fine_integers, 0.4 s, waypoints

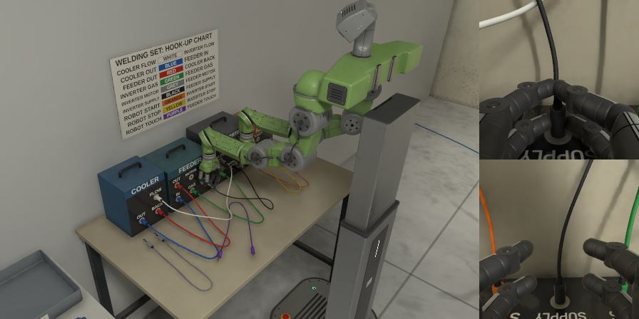R 525 13 110, 1 0 -100, -1 100 0, 43, tips 19 -30 146, 18 30 147, -18 30 146, -18 -30 146. L 578 204 65, 1 0 -100, 2 100 0, 0, tips 19 0 145, 18 -9 148, -18 -13 147, -18 12 146. Base. Camera -609 1321 1227, 57 -63 -53, -74 -67 1
52526,1333,11007,-175,31340,58,4328,1851,-2975,14644,1842,2953,14650,-1842,3002,14639,-1842,-2997,14630,57772,20422,6522,321,31330,0,0,1858,39,14510,1842,-900,14794,-1842,-1296,14664,-1842,1197,14590,0,0,0

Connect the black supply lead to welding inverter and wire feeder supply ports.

52163,806,11221,-254,31364,-41,4305,1870,-3017,14642,1842,3006,14694,-1842,3012,14633,-1842,-2959,14623,57849,20413,6386,213,31387,-8,12,1858,-2056,13112,1842,2801,12194,-1842,2308,12462,-1842,-2200,12490,-32,1,2
